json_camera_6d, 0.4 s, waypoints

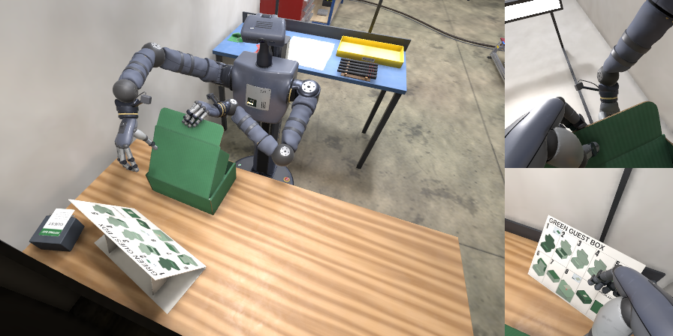R -371 -37 863, 34 69 64, -41 72 -56, 90, tips 15 -6 124, 21 100 126, 4 99 125, -13 100 121, -27 97 106. L -257 -181 968, -71 68 -17, 13 37 92, 0, tips 15 -37 123, 18 -51 125, 4 -49 124, -13 -47 121, -28 -50 109. Base. Camera 962, 2 -65 -76
{"right": {"position": [-0.371, -0.037, 0.863], "rotation": [0.846, 0.075, -0.528, -0.411, 0.723, -0.555], "gripper": 0.090, "thumb": [0.015, -0.006, 0.124], "index": [0.021, 0.100, 0.126], "middle": [0.004, 0.099, 0.125], "ring": [-0.013, 0.100, 0.121], "little": [-0.027, 0.097, 0.106]}, "left": {"position": [-0.257, -0.181, 0.968], "rotation": [-0.692, -0.634, 0.347, 0.127, 0.366, 0.922], "gripper": 0.000, "thumb": [0.015, -0.037, 0.123], "index": [0.018, -0.051, 0.125], "middle": [0.004, -0.049, 0.124], "ring": [-0.013, -0.047, 0.121], "little": [-0.028, -0.050, 0.109]}, "base": [0.000, 0.000, 0.000]}

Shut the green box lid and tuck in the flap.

{"right": {"position": [-0.371, -0.037, 0.863], "rotation": [0.846, 0.075, -0.528, -0.411, 0.723, -0.555], "gripper": 0.091, "thumb": [0.015, -0.007, 0.124], "index": [0.021, 0.100, 0.126], "middle": [0.004, 0.099, 0.125], "ring": [-0.013, 0.100, 0.121], "little": [-0.028, 0.099, 0.105]}, "left": {"position": [-0.253, -0.180, 0.981], "rotation": [-0.688, -0.626, 0.368, 0.097, 0.422, 0.901], "gripper": 0.000, "thumb": [0.017, -0.065, 0.109], "index": [0.020, -0.035, 0.117], "middle": [0.005, -0.043, 0.120], "ring": [-0.012, -0.044, 0.119], "little": [-0.029, -0.049, 0.109]}, "base": [0.000, 0.000, 0.000]}
